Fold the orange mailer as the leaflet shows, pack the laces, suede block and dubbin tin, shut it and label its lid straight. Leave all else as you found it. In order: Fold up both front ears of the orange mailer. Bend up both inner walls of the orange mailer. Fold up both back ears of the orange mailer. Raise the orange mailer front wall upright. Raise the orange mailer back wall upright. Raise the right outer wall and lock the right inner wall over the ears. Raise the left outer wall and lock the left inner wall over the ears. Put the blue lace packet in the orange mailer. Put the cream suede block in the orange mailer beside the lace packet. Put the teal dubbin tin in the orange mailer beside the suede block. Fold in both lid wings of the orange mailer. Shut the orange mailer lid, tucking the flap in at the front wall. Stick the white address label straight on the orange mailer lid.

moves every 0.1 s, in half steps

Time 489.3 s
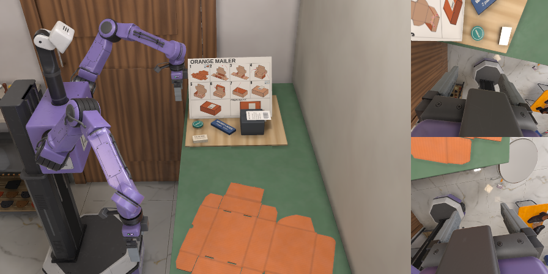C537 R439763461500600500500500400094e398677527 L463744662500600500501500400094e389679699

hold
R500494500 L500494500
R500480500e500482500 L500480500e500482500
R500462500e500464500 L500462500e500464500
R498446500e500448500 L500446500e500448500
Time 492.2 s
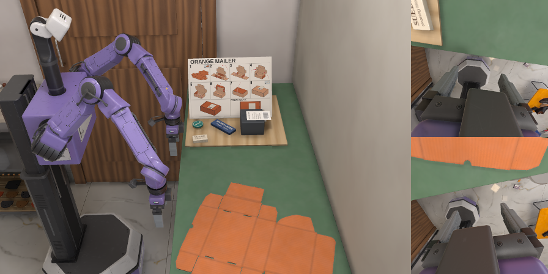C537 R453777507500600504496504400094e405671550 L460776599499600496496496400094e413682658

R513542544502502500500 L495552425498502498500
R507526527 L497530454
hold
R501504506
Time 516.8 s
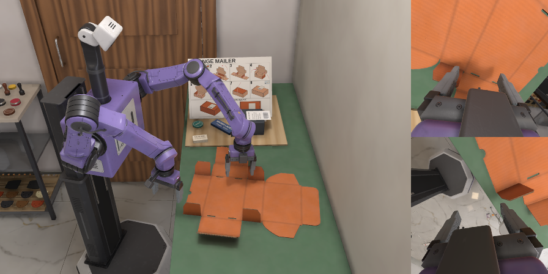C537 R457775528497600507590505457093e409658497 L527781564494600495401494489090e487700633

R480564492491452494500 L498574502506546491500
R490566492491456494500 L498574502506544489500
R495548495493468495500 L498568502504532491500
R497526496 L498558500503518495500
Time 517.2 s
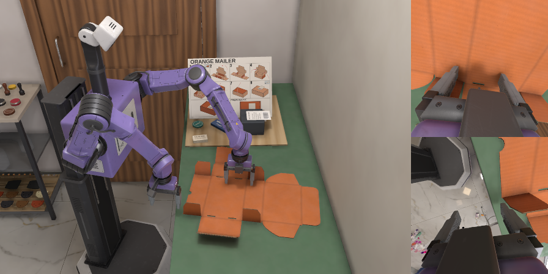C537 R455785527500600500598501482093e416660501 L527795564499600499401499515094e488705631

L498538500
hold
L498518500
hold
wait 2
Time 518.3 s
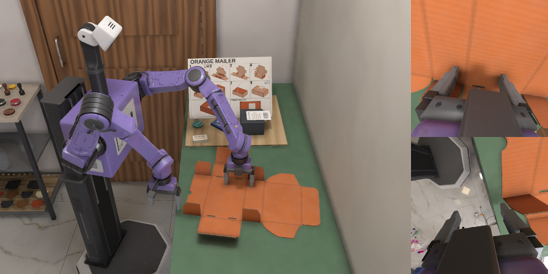C537 R455786527500600500599500484093e418660502 L527796564500600500401500516094e488707630

R504500499
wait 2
R510506498
R516508497500502500500
R524500497
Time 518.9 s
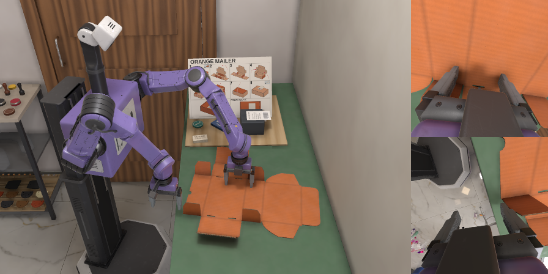C537 R456786527500600500599500483093e418661502 L527796564500600500401500516094e488707630

R530488496
R540470494
R551460490e486506470
R567458489e494510471
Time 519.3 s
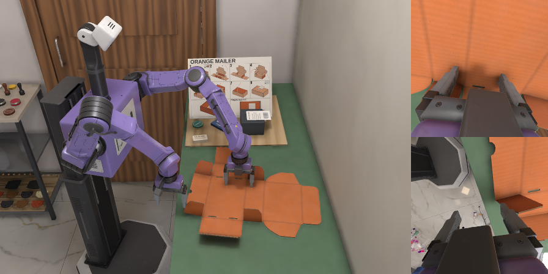C537 R462782526500600500598500483092e418661499 L527796564500600500401500516094e488707629

R577462487
R585472487
R581484486
R538492495
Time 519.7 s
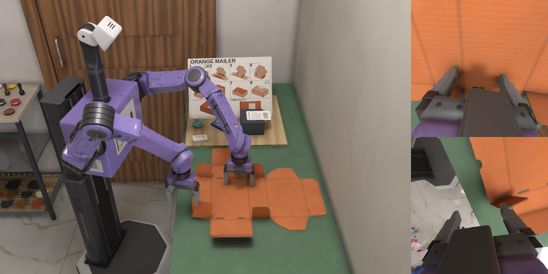C537 R474777523500600500598500483092e420664496 L527796564500600500401500515094e488707629

R484500503
R433516511
R410532520
R429530541
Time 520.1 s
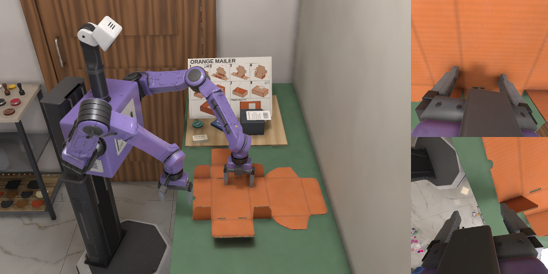C537 R464780526500600500599500483093e417662497 L527796564500600500401500516094e488707630

R469522561
R525520564500500500500
R564530557500500498500
R591540547499500496500
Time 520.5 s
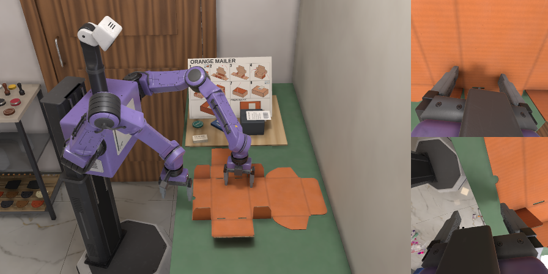C537 R467784535501600499598499483093e423662505 L527796564500600500401500516094e488707629

R600544541501500494500
R602544541501500494500
R599542537501500494500
R582524524500500492500
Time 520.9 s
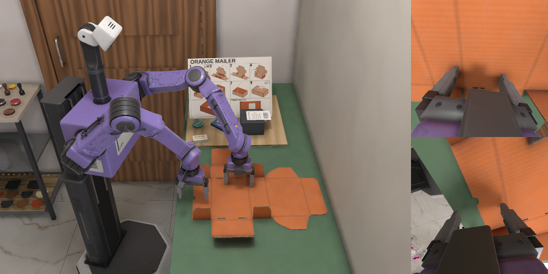C537 R483790542504600499598496483093e435670512 L527796564500600500401500516094e488707630

R565502509
R549482498498500492500e503506495
R542472494498500492500e496498491
R539468492
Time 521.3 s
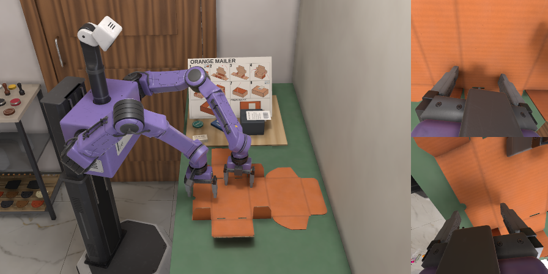C537 R491788542508600499598492483093e438673512 L527796564500600500401500516094e488707630

R540468494499500494500
R529474494499500494500
R518478496499500494483
R508486498500500498500
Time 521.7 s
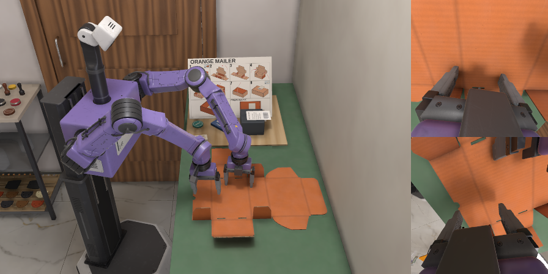C537 R495783541512599498598488483076e437671512 L527796564500600500401500516094e488707630

R502494500500500502467
R494502501501500504500
R486506503501500506460
R482506504501500504460
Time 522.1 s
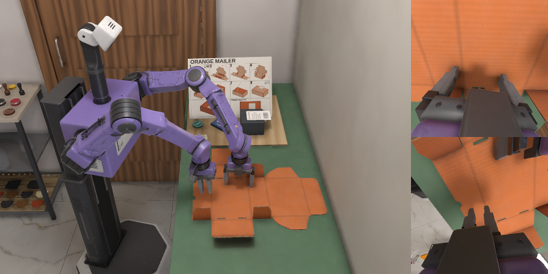C537 R493783542510600498598490483012e436671511 L527796564500600500401500516094e488707630

R482504502501500504478
hold
hold
R500502500500500500500
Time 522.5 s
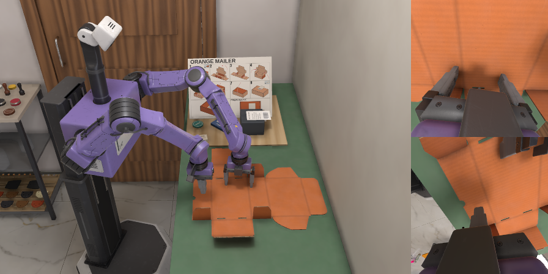C537 R491783542509600499598491483000e436670511 L527796564500600500401500516094e488707629

hold
hold
hold
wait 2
R500488492500500500512 L498496502498496498497
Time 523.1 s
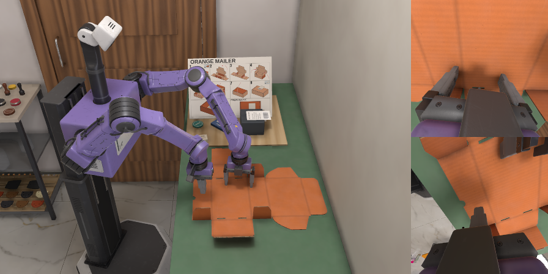C537 R491783542509600498598491483000e435670511 L527796564500600500401500516094e488707630

R498474482500498500536 L496472501495490497490e498476521
R494452469 L493436504493478493500e493448534
R488438462 L484406503488470492490e486428544
R488448470 L471410508486462491500e479418549
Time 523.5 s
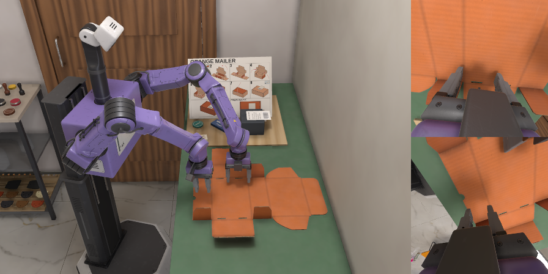C537 R491777538509600499598491483036e430667507 L526788564503600496400503506074e487700634

L460432512486458489490e475424550
R497492495 L454456517484456489500e473430548
L453470522484456489490
L449476520484458489500
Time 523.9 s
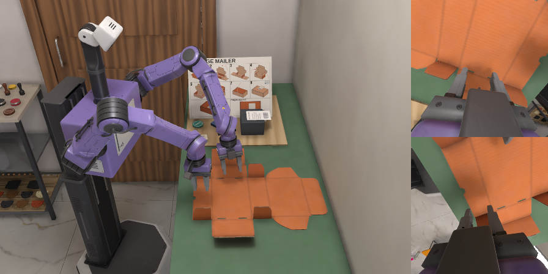C537 R490773536509600499598491484036e428666505 L520779567512599489402509481054e483688642

L445476521484458489491
L445478521484456489500
L447478521484456491492
L449480520484456491500e445434501
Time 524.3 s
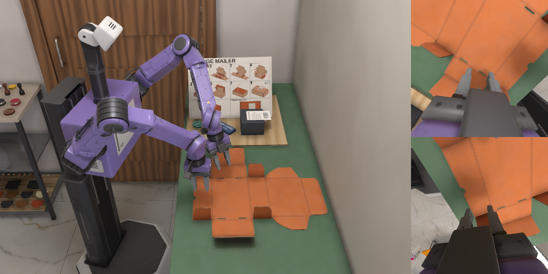C537 R489773536509600499598491484036e428666505 L511775570522596484411513457037e475676645

L449482518484456489495e439434490
L450486516484456489500e434434474
L454490513484458489500e434442464
L467496511489470494500e467472488
